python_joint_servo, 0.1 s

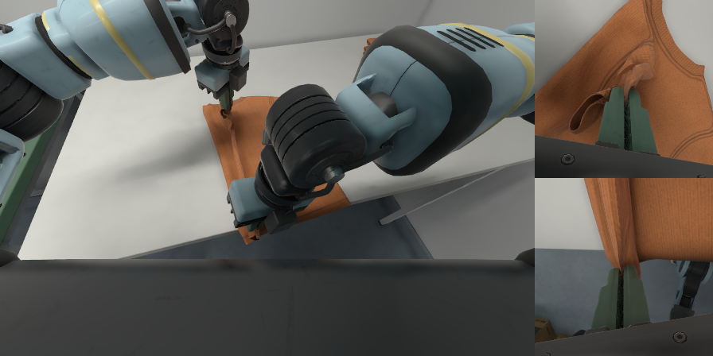R joints 133 20 -93 130 -83 66 88, 306 24 847, -11 31 -94, 34 -88 -33, 3. L joints 127 19 -84 84 -102 100 120, 604 101 872, 19 15 -97, 84 -54 8, 3. Torso joints 286. Base. Head 0 60. Camera 217 0 1169, 50 0 -87, 0 -100 0
right.servo_j([2.321, 0.354, -1.620, 2.268, -1.456, 1.150, 1.540])
right.gripper.move(0.003)
left.servo_j([2.215, 0.333, -1.471, 1.460, -1.789, 1.742, 2.099])
left.gripper.move(0.003)
torso.move(0.286)
base.move(0.000, 0.000, 0.000)
head.move(0.000, 1.052)

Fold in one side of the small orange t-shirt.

right.servo_j([2.375, 0.283, -1.619, 2.237, -1.417, 1.180, 1.577])
left.servo_j([2.233, 0.407, -1.439, 1.520, -1.736, 1.750, 1.958])
left.gripper.move(0.002)
torso.move(0.285)
